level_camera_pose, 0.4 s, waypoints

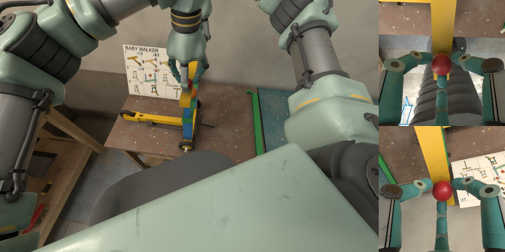R 24 296 537, 0 100 0, -63 0 77, 36, tips 0 -25 146, 22 13 146, -23 13 146. L -7 297 329, 0 100 0, 92 0 40, 36, tips 0 26 146, 22 -13 146, -23 -13 146. Base. Camera 742, 0 86 51, 100 0 0
R506574384500600500437500577036t500500500i500500500m500500500 L498574332500600500592500540036t500500500i500500500m500500500 B500500500

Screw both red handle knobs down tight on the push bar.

R506574384500600500412500548039t500498501i501500500m499501500 L498574332500600500573500568039t500501500i501500500m499499500
